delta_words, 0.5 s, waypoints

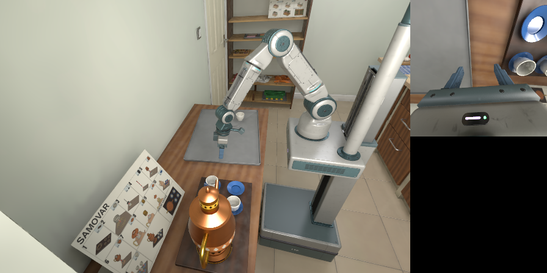R 25 706 785, -11 99 1, -8 0 -100, 71. Camera 827, -5 61 79, 100 8 0

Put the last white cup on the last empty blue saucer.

R right 69 up 3 away 193 cw 11
